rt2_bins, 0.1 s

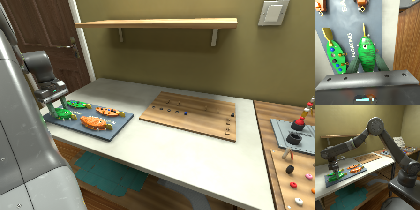R 431 519 45, -1 -1 -100, -100 1 1, 46. Base. Camera 67 -121 421, 78 34 -53, 38 -93 -3

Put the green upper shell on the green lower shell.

0 129 129 128 128 128 128 162 128 128 128
